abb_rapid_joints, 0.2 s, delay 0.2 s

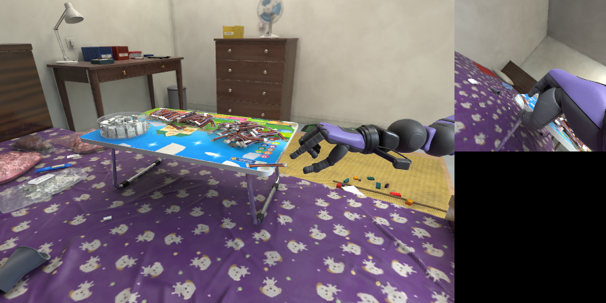R joints -5 -31 128 32 -12 -6, 375 -112 238, 66 -34 -67, 62 -27 74, 15, tips 15 24 122, 15 72 123, 6 36 87, -8 32 78, -18 32 70. Torso joints 43. Base. Camera 760 292 494, -40 -82 -40, -90 44 -1
MoveAbsJ [-5.4,-30.7,128.3,31.8,-11.8,-5.7], vmax, fine, tool0;
g_MoveTo 15.5;
Set_thumb [15.3,23.6,122.1];
Set_index [15.1,72.0,123.2];
Set_middle [6.4,36.2,86.9];
Set_ring [-8.4,31.8,78.1];
Set_little [-18.3,31.8,70.4];
Set_torso [43.4];
Set_base [0.0,0.0,0.0];

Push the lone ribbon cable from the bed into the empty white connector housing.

MoveAbsJ [-12.9,-30.0,113.6,42.3,16.4,4.9], vmax, fine, tool0;
Set_thumb [15.4,23.4,122.1];
Set_index [15.1,71.6,122.9];
Set_middle [6.4,36.2,87.0];
Set_ring [-8.4,31.7,77.7];
Set_little [-18.0,31.9,70.8];
Set_base [0.1,0.1,0.0];
